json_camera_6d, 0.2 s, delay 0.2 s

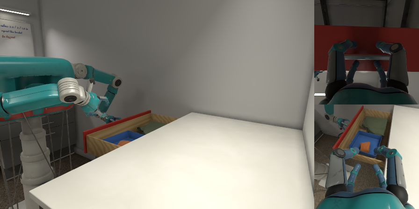R -253 19 879, 25 32 91, 57 71 -41, 50, tips 0 -32 123, 31 0 123, 0 31 123, -31 0 124. L -282 164 1453, 79 42 -44, 18 53 83, 59, tips 0 37 123, 37 0 123, 0 -36 123, -37 0 123. Base. Camera 1177, 2 -98 -21
{"right": {"position": [-0.253, 0.019, 0.879], "rotation": [0.783, -0.622, 0.002, 0.568, 0.714, -0.409], "gripper": 0.050, "thumb": [0.000, -0.032, 0.123], "index": [0.031, 0.000, 0.123], "middle": [0.000, 0.031, 0.123], "ring": [-0.031, 0.000, 0.124]}, "left": {"position": [-0.282, 0.164, 1.453], "rotation": [-0.586, 0.733, -0.346, 0.180, 0.533, 0.827], "gripper": 0.059, "thumb": [0.000, 0.037, 0.123], "index": [0.037, 0.000, 0.123], "middle": [0.000, -0.036, 0.123], "ring": [-0.037, 0.000, 0.123]}, "base": [0.000, 0.000, 0.000]}

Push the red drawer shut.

{"right": {"position": [-0.253, 0.019, 0.879], "rotation": [0.783, -0.622, 0.002, 0.568, 0.714, -0.409], "gripper": 0.050, "thumb": [0.000, -0.032, 0.123], "index": [0.031, 0.000, 0.123], "middle": [0.000, 0.031, 0.123], "ring": [-0.031, 0.000, 0.123]}, "left": {"position": [-0.271, 0.165, 1.445], "rotation": [-0.586, 0.733, -0.346, 0.180, 0.533, 0.827], "gripper": 0.059, "thumb": [0.000, 0.036, 0.124], "index": [0.037, 0.000, 0.123], "middle": [0.000, -0.037, 0.123], "ring": [-0.037, 0.000, 0.123]}, "base": [0.000, 0.000, 0.000]}
